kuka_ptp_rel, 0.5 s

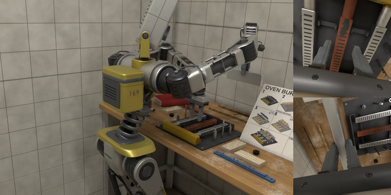R joints 116 21 -100 55 -70 103 -55, 548 -165 305, 0 0 -100, -100 0 0, 16. L joints 100 2 -106 101 -83 73 97, 332 -64 78, 0 0 -100, 0 100 0, 43. Torso joints 425. Base. Camera -728 -1010 602, 59 75 -29, 79 -61 3

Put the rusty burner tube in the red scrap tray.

R: GRIP(0.0)
L: PTP_REL {A1 -2.90, A2 -1.12, A3 -2.69, A4 -1.38, A5 -3.01, A6 -2.30, A7 0.34}
